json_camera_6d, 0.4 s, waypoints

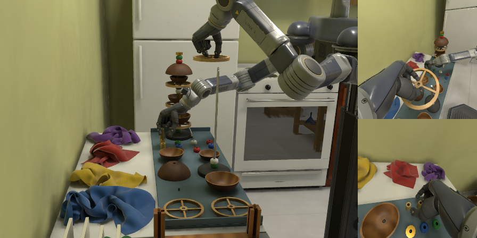R -56 58 1613, -19 98 -11, -91 -13 39, 17, tips 15 24 124, 15 69 125, 7 43 75, -10 40 66, -22 40 59. L 106 -210 1278, 22 78 59, 83 17 -54, 9, tips 16 -29 124, 16 -62 125, 7 -45 65, -10 -42 58, -22 -41 52. Base. Camera 601, 1 -96 -28
{"right": {"position": [-0.056, 0.058, 1.613], "rotation": [-0.368, -0.178, -0.913, -0.910, -0.131, 0.392], "gripper": 0.017, "thumb": [0.015, 0.024, 0.124], "index": [0.015, 0.069, 0.125], "middle": [0.007, 0.043, 0.075], "ring": [-0.010, 0.040, 0.066], "little": [-0.022, 0.040, 0.059]}, "left": {"position": [0.106, -0.210, 1.278], "rotation": [0.519, -0.605, 0.604, 0.826, 0.172, -0.537], "gripper": 0.009, "thumb": [0.016, -0.029, 0.124], "index": [0.016, -0.062, 0.125], "middle": [0.007, -0.045, 0.065], "ring": [-0.010, -0.042, 0.058], "little": [-0.022, -0.041, 0.052]}, "base": [0.000, 0.000, 0.000]}

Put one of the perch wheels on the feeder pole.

{"right": {"position": [-0.056, 0.058, 1.613], "rotation": [-0.368, -0.178, -0.913, -0.910, -0.131, 0.392], "gripper": 0.017, "thumb": [0.015, 0.024, 0.125], "index": [0.015, 0.070, 0.125], "middle": [0.006, 0.043, 0.074], "ring": [-0.010, 0.040, 0.066], "little": [-0.022, 0.040, 0.059]}, "left": {"position": [0.116, -0.191, 1.293], "rotation": [0.571, -0.599, 0.561, 0.781, 0.183, -0.598], "gripper": 0.000, "thumb": [0.017, -0.037, 0.123], "index": [0.016, -0.056, 0.123], "middle": [0.006, -0.045, 0.065], "ring": [-0.010, -0.043, 0.058], "little": [-0.022, -0.041, 0.052]}, "base": [0.000, 0.000, 0.000]}
